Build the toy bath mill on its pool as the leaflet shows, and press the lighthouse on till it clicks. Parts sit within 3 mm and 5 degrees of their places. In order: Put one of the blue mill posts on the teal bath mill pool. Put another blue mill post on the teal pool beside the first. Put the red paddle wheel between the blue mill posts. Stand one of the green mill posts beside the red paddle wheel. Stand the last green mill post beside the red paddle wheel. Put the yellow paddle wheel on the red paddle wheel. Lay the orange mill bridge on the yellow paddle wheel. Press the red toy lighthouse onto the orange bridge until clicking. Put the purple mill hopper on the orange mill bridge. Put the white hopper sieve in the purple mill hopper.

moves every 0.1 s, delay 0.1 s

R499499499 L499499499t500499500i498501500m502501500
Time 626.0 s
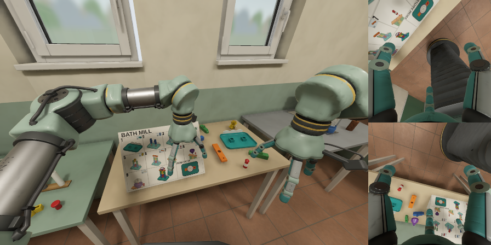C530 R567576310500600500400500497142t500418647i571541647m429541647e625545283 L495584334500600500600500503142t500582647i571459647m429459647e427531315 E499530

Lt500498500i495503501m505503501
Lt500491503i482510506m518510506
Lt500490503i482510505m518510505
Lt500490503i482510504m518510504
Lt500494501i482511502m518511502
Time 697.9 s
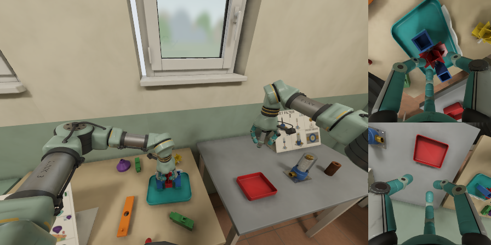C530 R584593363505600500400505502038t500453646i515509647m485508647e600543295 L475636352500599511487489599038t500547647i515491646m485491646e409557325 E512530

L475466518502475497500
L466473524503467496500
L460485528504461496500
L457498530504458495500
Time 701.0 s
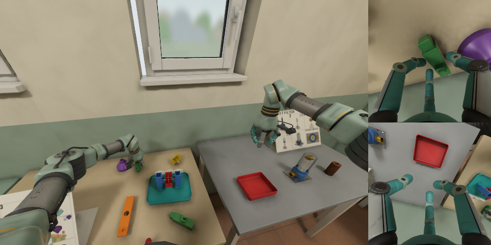C530 R585592363505600500400505502038t500453646i515509647m485508647e601543295 L422664396496597525407506463038t500547647i515491646m485491646e400582317 E512530

L500507500
L500503500
L501500499
hold
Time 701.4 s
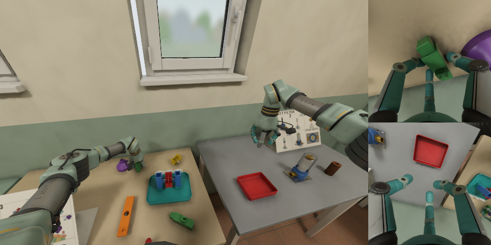C530 R585592363505600500400505502038t500453646i515509647m485508647e601543295 L422667397496597526407507463038t500547647i515491646m485491646e402585318 E512530

L501499498
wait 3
Lt500496500i497502500m503502500
Lt500495500i496502500m504502500
Lt500495500i496502500m504502500
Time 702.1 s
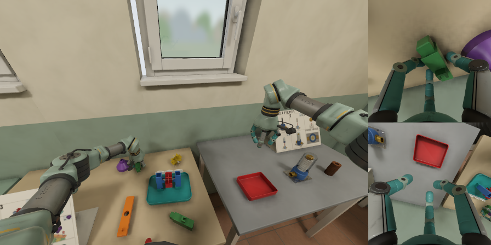C530 R585592363505600500400505502038t500453646i515509647m485508647e601543295 L422667396496597526407507463035t500545647i514492647m486492646e402585318 E512530

Lt500495500i496503500m504503500
Lt500495500i496503500m504503500
L500497498t500495500i496503500m504503500
L500494498t500495500i495503500m504502500
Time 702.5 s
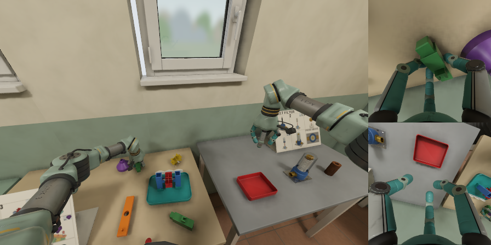C530 R585592363505600500400505502038t500453646i515509647m485508647e601543295 L422667396496597526407507463026t500540647i510494647m490494647e402585318 E512530

L500489498t500501500i495503500m501500500
L501482498t500496499i494503497m505503497
L503476498500501500500t500487496i486509489m514509490
L508469495501504500500t500478494i478513482m522513483
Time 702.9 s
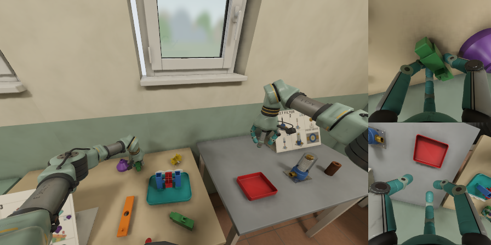C530 R585592363505600500400505502038t500453646i515509647m485508647e601543295 L422664396496597526408506463022t500540647i507496648m492495647e401583318 E512530

L515465491501508499500t500477493i477514481m523513482
L525463486501513497500
L532463482501518495500
R498499496500497502500 L539464478502521494500m522513483
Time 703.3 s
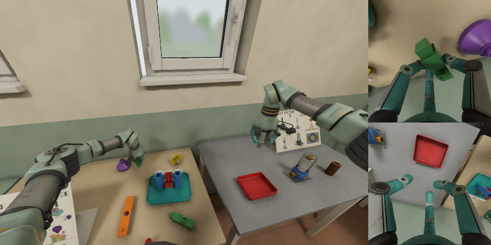C530 R585592363505600500400505502038t500453646i515509647m485508647e601543295 L428651393502596527404509474017t500537647i505496646m494497645e394576316 E512530

R494498494500492504500 L542463477502523494500
R487497490500484508500 L544464475503523494500
R481496487499477512500 L544465475503523494500e495487498
R476496483499470516500 L544467472504523494500e496487499
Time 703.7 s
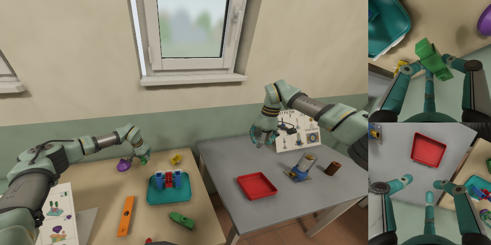C530 R581592361499600500401499489038t500453646i515509647m485508647e603544293 L444638385517595528401517502017t500537647i505496646m495497645e390571313 E512530

R472495481500465519500 L544467472505523494500
R470495479503463520500 L543469470506523494500
R469495479505463521500 L543469470507523494500
R469495479507464521500 L544471469508523493500
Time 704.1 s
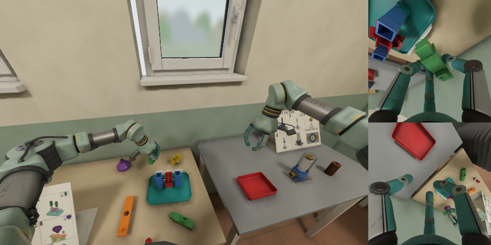C530 R570590354477597495417478448038t500453646i515509647m485508647e607547291 L460627375531591527408522532017t500537647i505496646m495497645e388567313 E512530

R469495480508465522500 L545472469509523493500
R469495480511466522500 L545475467510523493500
R469496480513466523500 L545477466511523493500
R469496480515468523500 L545479465511522493500
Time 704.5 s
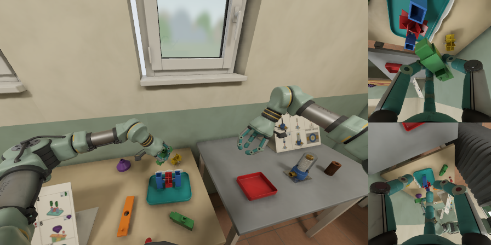C530 R559589348457590491451468419038t500453646i515509647m485508647e610552289 L475618366545585526421524557017t500537647i505496646m495497645e388567313 E512530

R469496480516469523500 L544480464512522493500
R469496480518471524500 L543481462513522493500e508503506
R469496480519472524500 L541483459514521492500e510504506
R469499481518476521500 L540484456515520492500e510506506
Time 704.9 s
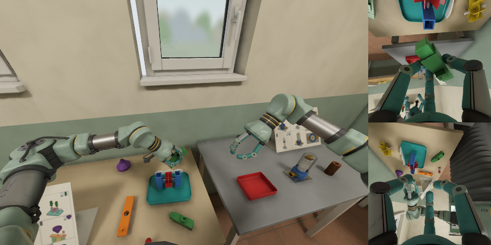C530 R546587340435574485501482402038t500453646i515509647m485508647e613564287 L494610351561576524445518582017t500537647i505496646m495497645e391568315 E512530

R470503483516481518500 L538487455515519492500e513509507
R472507486511487513500 L534487458514517493500
R476509490507492508500 L529490463512515494500
R483508493 L522492472509511495500
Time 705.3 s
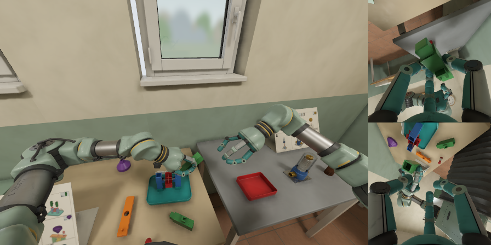C530 R536589335424563482524502403038t500453646i515509647m485508647e613572286 L506606337571567522465507593017t500537647i505496646m495497645e394570317 E512530

R489507496501499501500 L515494480506508496500
R494503497 L508496489503504498500
R497501498
hold
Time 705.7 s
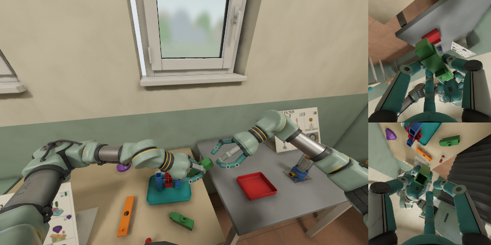C530 R531591334423561481527505404038t500453646i515509647m485508647e611575287 L513603329577561519476500597017t500537647i505496646m495497645e398573319 E512530

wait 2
L500499498
hold
R498500498499500500500
R495502498498500500500
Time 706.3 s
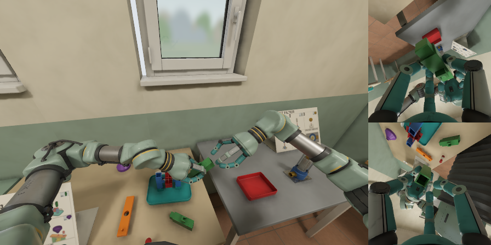C530 R531591334423561481527505404038t500453646i515509647m485508647e611575287 L513603329577561519476500597017t500537647i505496646m495497645e398573319 E512530

R491504498497500500500
R489506498496499501500
R488507497
R489507496498500500500
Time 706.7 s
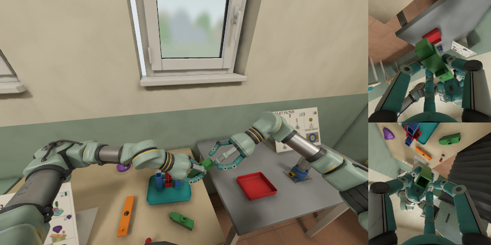C530 R527593333423560478528501404038t500453646i515509647m485508647e609577289 L513603329577561519476500597017t500537647i505496646m495497645e398573319 E512530

R491505496499500500500
R494503497
hold
hold
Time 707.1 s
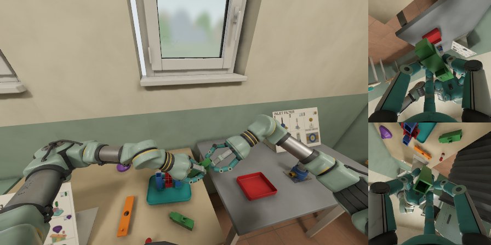C530 R525596333423559477528500404038t500453646i515509647m485508647e608578289 L513603329577561519476500597017t500537647i505496646m495497645e398573319 E512530

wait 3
Rt500505501i495497500m505497500
hold
Rm505497500
Rt500505500i495497500m506497500
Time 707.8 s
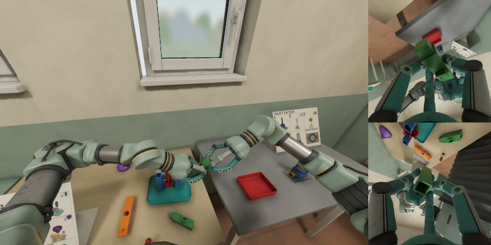C530 R524596333423559477528500404030t500457647i512507647m489506647e608579289 L513603329577561519476500597017t500537647i505496646m495497645e398573319 E512530

Rt500506500i495497500m505497500
Ri495497499m506497499
Rt500503500i494497499m502499499
Rt500508497i490494493m511493493
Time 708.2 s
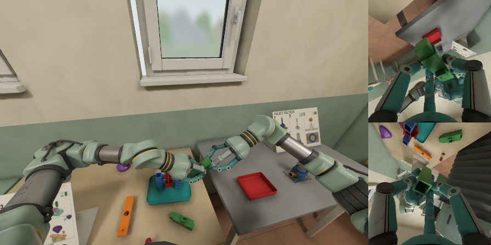C530 R524596333423559477528500404022t500461647i508505647m493505648e608579289 L513603329577561519476500597017t500537647i505496646m495497645e398573319 E512530

Rt500517495i482489487m519488486
Rt500523492i476485480m525484479 Lt500501499i494504495m506503496
Rm524485480 Lt500515500i506498500m494496501
Rm525485481 Lt500516500i506497500
Rm524486481 Lt500517499i506496500m493496501
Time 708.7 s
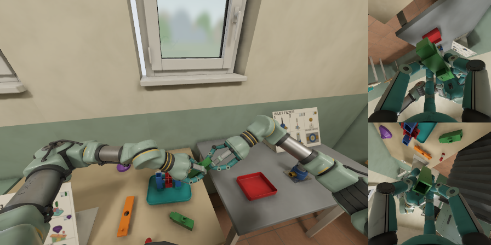C530 R524596333423559477528500404017t500463646i505503646m495503646e608579289 L513603329577561519476500597025t500544647i507496645m493496645e398573319 E512530

Lt500504500i507496501m494496502
Lt500496500i507496501m496498501
Lt500492500i504498501
Lt500494500
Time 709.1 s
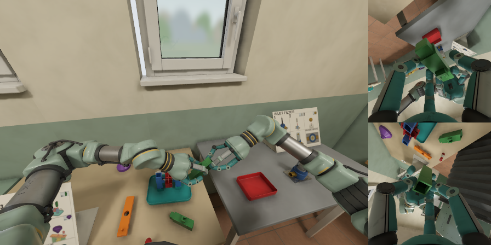C530 R524596333423559477528500404017t500463646i506503646m495503646e608579289 L513603329577561519476500597040t500550646i515491646m486492647e398573319 E512530

hold
hold
L497496498
L493493497
L486488495
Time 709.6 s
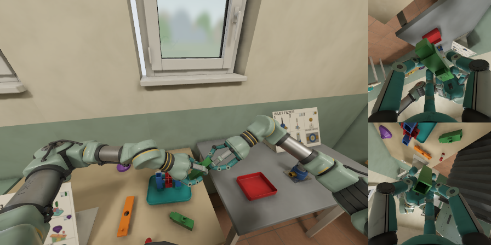C530 R524596333423559477528500404017t500463646i506503646m495503646e608579289 L513603329577561519476500597038t500547646i516491646m486492647e398573319 E512530

R499499498500500499500 L481483493
R494500501501501496500 L475476490500500502500
R488501504502501492500 L471470487499500505500e479470488
R478502510503502485500 L468465483498501508500e479462487
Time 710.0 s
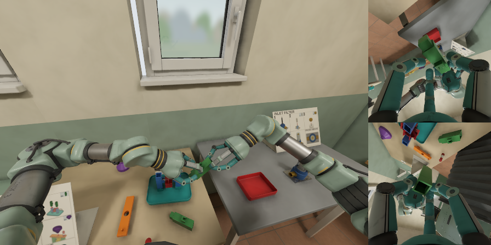C530 R523596333425562478527499404017t500463646i506503646m495503646e606577291 L505596327576562519476499597038t500547646i516491646m486492647e389566314 E512530

R468504515504503478500e464473530 L466462480497500510500
R456505521506504470500 L465458477497500512500
R448511524508505465500 L465459475497500514500
R444510527509506462500 L467460477497501513500
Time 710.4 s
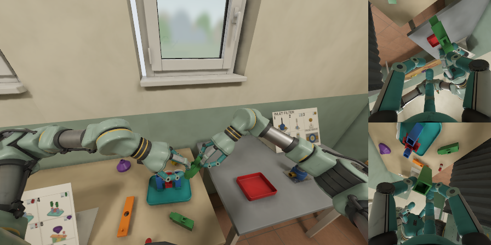C530 R511600340445582484523497403017t500463646i506503646m495503646e589565303 L492583319567572517476499597038t500547646i516491646m486492647e383551309 E512530

R446511526509507463500 L472464479497501512500
R453512523509506467500 L479473484498500509500
R462514518508505473500 L487481488498500507500
R475514512506503482500 L495489493
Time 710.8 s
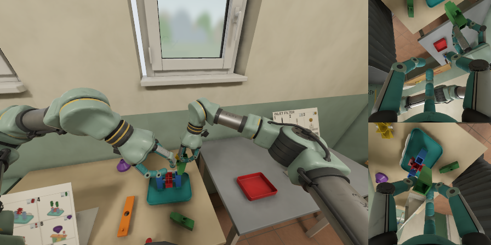C530 R494605350486599496515499401017t500463646i506503646m495503646e556550311 L482572313557581515476499597038t500547646i516491646m486492647e382541305 E512530

R486513507504502489500
R495511503 L502498499
R499508500
hold
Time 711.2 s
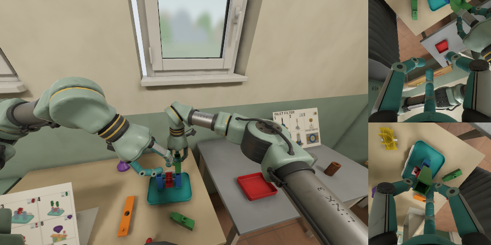C530 R489610353500600501513501401017t500463646i506503646m495503646e547549311 L481570312555582514477500597038t500547646i516491646m486492647e383540305 E512530

hold
R500499498
hold
hold
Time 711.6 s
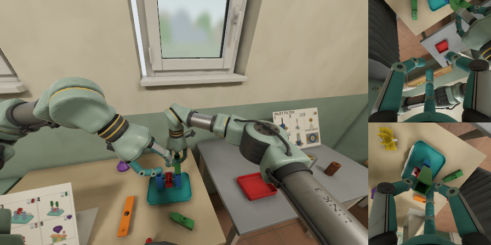C530 R489611353500600501513501401017t500463646i506503646m495503646e546550311 L481570312555582514477500597038t500547646i516491646m486492647e382541305 E512530

hold
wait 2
R502498498
L502499498
hold
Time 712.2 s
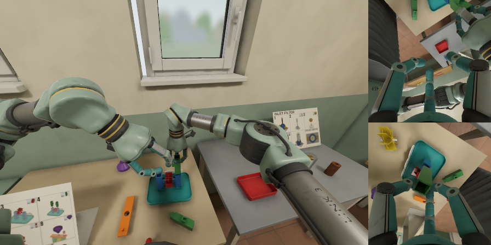C530 R489611353500600501513501401017t500463646i506503646m495503646e546550311 L481570312555582514477500597038t500547646i516491646m486492647e382541305 E512530

hold
hold
R501500499
R501501499
R501504499501501500500
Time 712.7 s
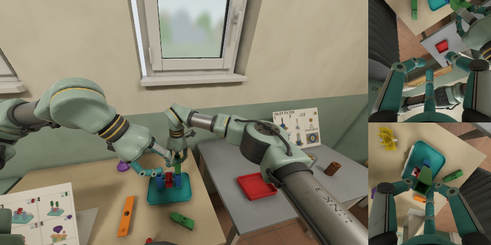C530 R489611353500600501513501401017t500463646i506503646m495503646e547550311 L481570312555582514477500597038t500547646i516491646m486492647e382541305 E512530

R501505499
R501507499
R502507499
R501508499
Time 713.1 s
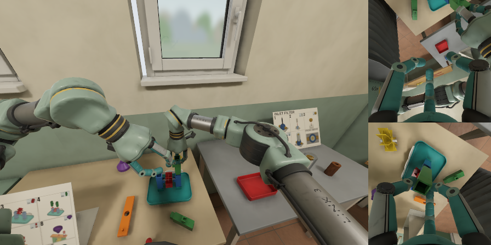C530 R489614353500600502512502401017t500463646i506503646m495503646e547552311 L481570312555582514477500597038t500547646i516491646m486492647e382541305 E512530

R501508499
R501508499
R501508498
R501507498
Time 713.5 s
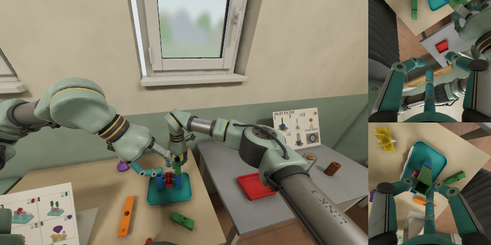C530 R489617353500600502512502401017t500463646i506503646m495503646e547554311 L481570312555582514477500597038t500547646i516491646m486492647e382541305 E512530

R501504498
hold
R501501498
hold
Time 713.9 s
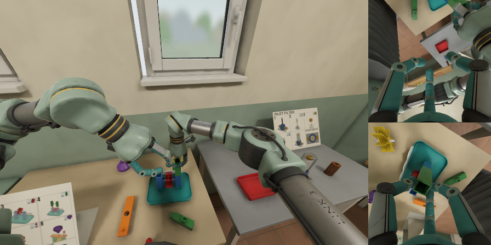C530 R489619354500600502512502401017t500463646i506503646m495503646e547555312 L481570312555582514477500597038t500547646i516491646m486492647e382541305 E512530

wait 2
Rt500480501i505503500m494503500
Rt500482501
Rt500481500i505503500
Rt500482498i507505501m493505501
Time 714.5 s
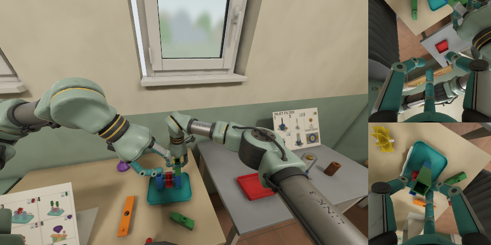C530 R489619353500600502512502401031t500449647i508505645m491505646e547556311 L481570312555582514477500597038t500547646i516491646m486492647e382541305 E512530

Rt500491499i508505502m492505502
Rt500497500i509505502m492505502
Ri509505502m491505502
Ri509505502m491505502
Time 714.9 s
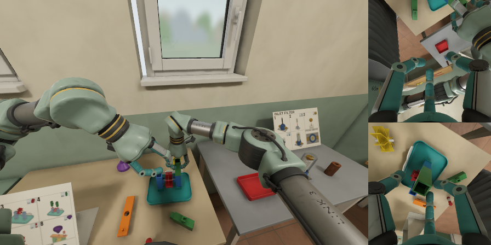C530 R489619353500600502512502401053t500439646i518510648m482510648e547556311 L481570312555582514477500597038t500547646i516491646m486492647e382541305 E512530

Rt500501500i509505501m491505501
Rt500501500i509505501m491505501
Ri509505500m492505500
Ri509505500m491505500
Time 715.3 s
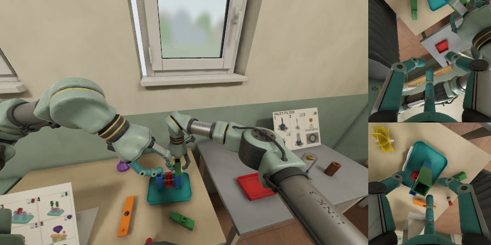C530 R489619353500600502512502401065t500440647i527516649m473516649e547556311 L481570312555582514477500597038t500547646i516491646m486492647e382541305 E512530

Ri509505500m491505500
R501498499i510506500m491505500
R501495499i510506500m491505500
R501490498i509505499m491505499
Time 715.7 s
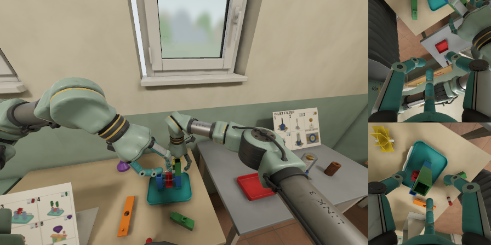C530 R489619353500600502512502401081t500440647i537522649m463521649e547556311 L481570312555582514477500597038t500547646i516491646m486492647e382541305 E512530

R501483498i509505499m491505499
R501478498i509505498m491505498
R501475498i508505498m491505498
R501475498
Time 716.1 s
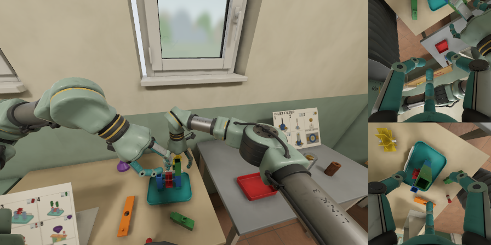C530 R489612353500600502512502401098t500440647i549528647m452528647e547551311 L481570312555582514477500597038t500547646i516491646m486492647e382541305 E512530

R501479498
R501485499
R501492499
hold
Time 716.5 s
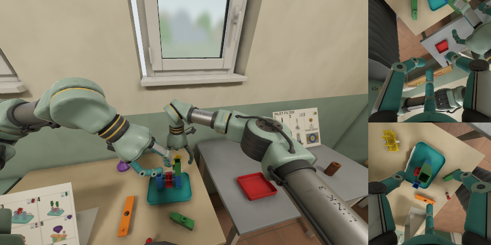C530 R489607353500600502512502401103t500440647i552530646m448530647e547547311 L481570312555582514477500597038t500547646i516491646m486492647e382541305 E512530

R501498498
R501498498
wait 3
B499501496
B497505485
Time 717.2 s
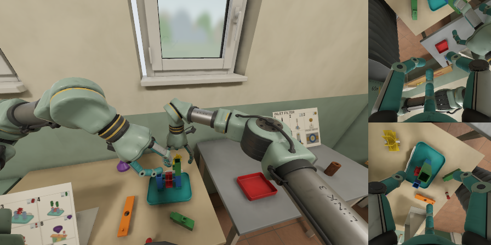C530 R489606353500600502512502401104t500440647i552530646m448530647e546547310 L481570312555582514477500597038t500547646i516491646m486492647e382541305 E512530

B494511469
B490517453
B488522441
B487525432
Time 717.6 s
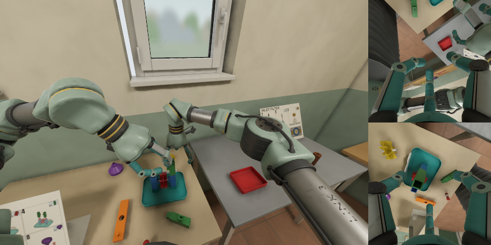C530 R488606353500600502512502401104t500440647i552530646m448530647e545547310 L481570311555582514477500597038t500547646i516491646m486492647e381541304 E512530

B486526429
B486525430
B487523435
B489520444
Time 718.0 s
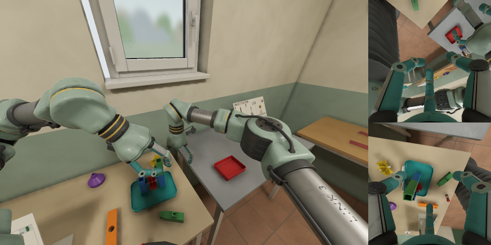C530 R489606354500600502512502401104t500440647i552530646m448530647e546547313 L481570312555582514477500597038t500547646i516491646m486492647e382541303 E512530

B492515457
B495510473
B498504489
hold
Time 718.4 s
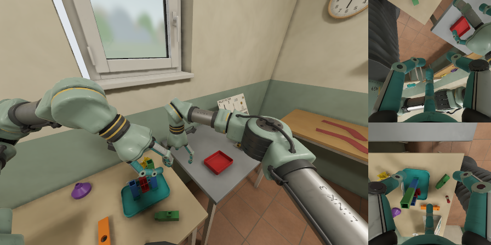C530 R489606354500600502512502401104t500440647i552530646m448530647e547547311 L482570312555582513477500597038t500547646i516491646m486492647e383541306 E512530

hold
hold
hold
hold
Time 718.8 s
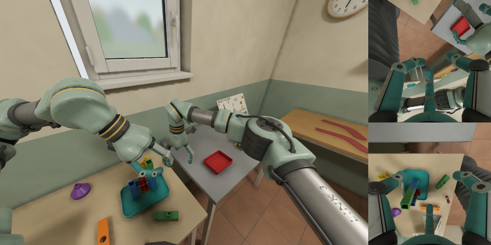C530 R489606353500600502512502401104t500440647i552530646m448530647e546547310 L481570312555583514477500597038t500547646i516491646m486492647e382541305 E512530

hold
hold
hold
R502498498
